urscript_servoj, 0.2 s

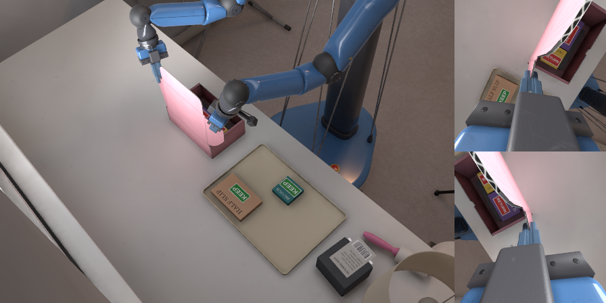R joints 18 27 83 24 -106 -82, 603 -295 201, 16 35 -92, 95 -32 5, 2. L joints -15 27 82 18 -95 -55, 608 1 201, 15 -36 -92, -96 -29 -5, 2. Torso joints 754. Base. Camera 1125 766 1455, -32 -45 -84, -73 67 -8
servoj([0.3132, 0.4784, 1.4432, 0.4121, -1.8452, -1.4371]) # right
rq_move(250) # right
servoj([-0.2665, 0.4797, 1.4394, 0.3123, -1.6576, -0.9519]) # left
rq_move(250) # left
set_torso([0.754])
set_base([0.000, 0.000, 0.0000])

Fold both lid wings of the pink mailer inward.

servoj([0.3164, 0.4004, 1.5585, 0.4151, -1.7995, -1.2881]) # right
rq_move(255) # right
servoj([-0.2930, 0.4103, 1.5408, 0.2651, -1.6093, -0.7838]) # left
rq_move(255) # left
set_base([0.000, 0.000, -0.0003])
